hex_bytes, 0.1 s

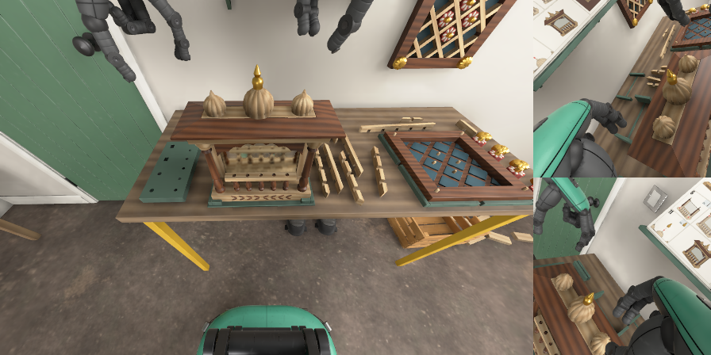R 66 53 265, -17 98 8, -53 -16 84, 30, tips 15 24 124, 24 70 125, 6 69 126, -10 40 66, -21 39 60. L -164 96 300, 11 99 -2, -62 5 -78, 72, tips 15 -3 124, 24 -90 125, 6 -91 125, -10 -41 66, -21 -39 59. Base. Head 0 38. Camera 423, 0 78 63, 100 0 0

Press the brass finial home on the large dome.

7A27667BD8107F7806AFA800800800800800800800800800800800800800800800800800800800800800400800800800800800800800800800800800800800800800800800800800800
